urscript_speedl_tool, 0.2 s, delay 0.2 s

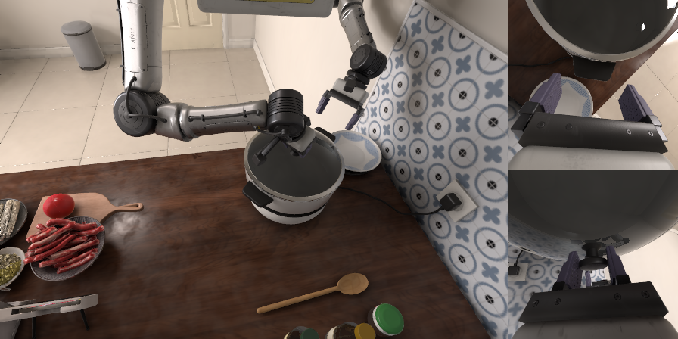R 134 485 471, 33 88 35, -72 0 69, 41. L 267 506 613, -39 82 -41, -73 0 68, 94. Base. Camera 705, 3 78 62, 100 -4 0

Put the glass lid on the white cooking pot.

speedl(in_tool([0.001, 0.000, 0.003, 0.00, 0.00, 0.00]), a=5) # right
rq_move(65) # right
speedl(in_tool([0.000, 0.000, 0.000, 0.00, 0.00, 0.00]), a=5) # left
rq_move(0) # left
set_base([0.000, 0.000, 0.00])
